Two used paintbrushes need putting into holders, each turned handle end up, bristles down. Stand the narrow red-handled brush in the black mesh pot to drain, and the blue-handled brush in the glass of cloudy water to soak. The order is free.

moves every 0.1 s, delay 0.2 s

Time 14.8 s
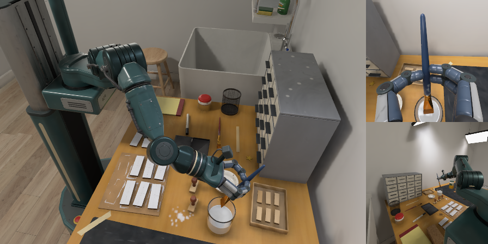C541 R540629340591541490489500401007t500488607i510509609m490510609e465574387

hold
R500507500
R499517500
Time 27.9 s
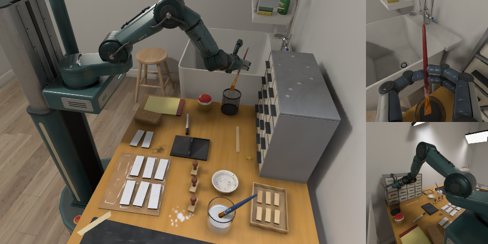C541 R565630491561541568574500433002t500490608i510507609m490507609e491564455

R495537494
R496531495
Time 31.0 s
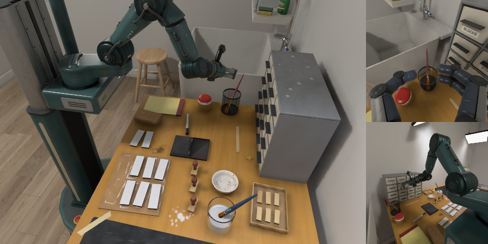C541 R545623469562541567574500432030t500477608i510521609m490522609e479553441

hold
R499499500
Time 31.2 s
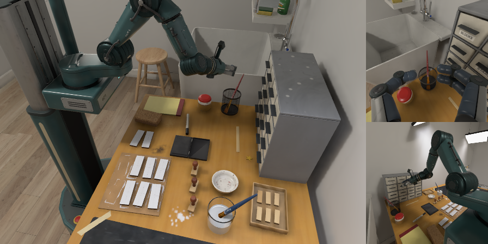C541 R544620468562541567574500432030t500477608i510521609m490522609e477551441

hold
hold
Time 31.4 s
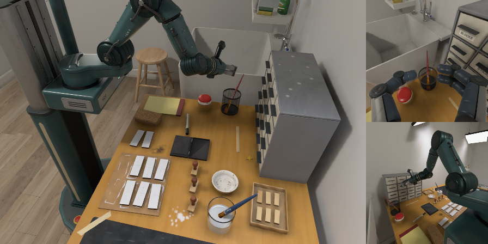C541 R544621468561541567574500433030t500477608i510521609m490522609e477551441

hold
hold
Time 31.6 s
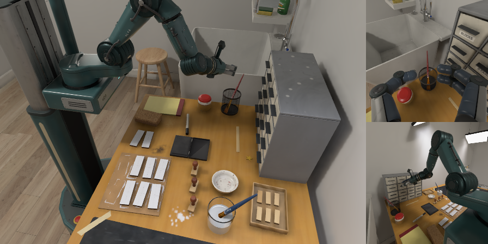C541 R544620468561541567574500433030t500477608i510521609m490522609e477551441

hold
hold
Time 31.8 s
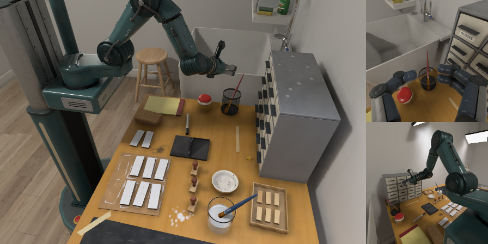C541 R544620468561541567574500433030t500477608i510521609m490522609e477551441

hold
hold
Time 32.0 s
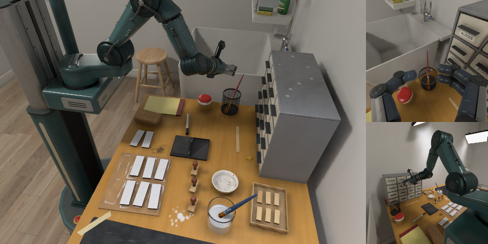C541 R544620468561541567574500433030t500477608i510521609m490522609e477551441

done
